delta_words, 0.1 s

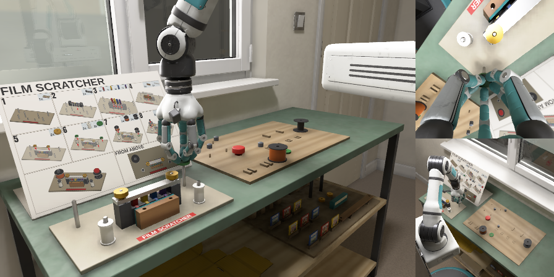R -67 253 692, 0 100 0, -58 0 81, 16, tips 0 -12 143, 17 -7 146, 10 14 145, -11 14 145, -18 -8 146. Base. Camera 1103, -1 29 96, 100 2 0

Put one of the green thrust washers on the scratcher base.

R left 1 down 4 close 15t500500500i490504494m495494496r506494496l510505494 B500500500
